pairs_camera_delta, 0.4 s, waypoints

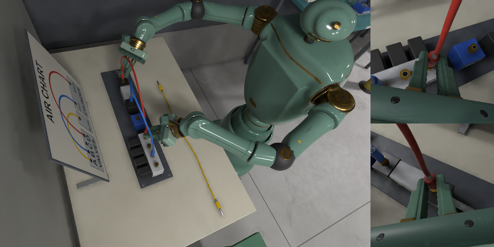R -263 -214 987, -45 88 14, -88 -47 7, 14. L -140 36 865, -86 15 48, 15 -84 53, 14. Base. Camera 875, 18 -50 -85

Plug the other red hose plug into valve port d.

R: position x=-4 y=+11 z=+19 rotation rx=+0.7 ry=+0.2 rz=+0.1 grip=-14 | L: position x=-4 y=+11 z=+19 rotation rx=+0.1 ry=+0.5 rz=-0.2 grip=-14 | base forward=-1 left=+0 turn_left=+0.0
